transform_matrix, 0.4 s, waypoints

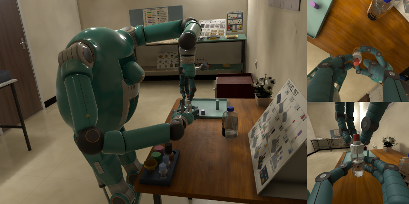R 394 -8 140, 1 100 -5, 100 -1 -1, 24, tips 0 -21 145, 12 21 146, -12 21 146. L 396 -1 206, -2 -2 -100, 60 -80 1, 24, tips 0 22 146, 12 -20 147, -12 -20 147. Base. Camera 627 -1092 587, -32 88 -34, 95 31 -8
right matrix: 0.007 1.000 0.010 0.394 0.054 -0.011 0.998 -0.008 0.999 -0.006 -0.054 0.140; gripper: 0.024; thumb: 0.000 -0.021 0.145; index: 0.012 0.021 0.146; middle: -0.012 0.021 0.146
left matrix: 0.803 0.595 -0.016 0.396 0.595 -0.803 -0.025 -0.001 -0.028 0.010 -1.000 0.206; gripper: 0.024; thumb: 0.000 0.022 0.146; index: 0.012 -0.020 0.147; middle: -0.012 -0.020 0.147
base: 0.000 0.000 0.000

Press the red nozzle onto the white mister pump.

right matrix: 0.007 1.000 0.010 0.393 0.069 -0.011 0.998 -0.009 0.998 -0.007 -0.069 0.138; gripper: 0.010; thumb: 0.000 0.007 0.131; index: 0.012 -0.002 0.137; middle: -0.012 -0.002 0.137
left matrix: 0.804 0.595 -0.011 0.396 0.594 -0.804 -0.023 -0.002 -0.022 0.012 -1.000 0.206; gripper: 0.028; thumb: 0.000 0.023 0.146; index: 0.012 -0.022 0.147; middle: -0.012 -0.023 0.147
base: -0.001 0.000 0.000
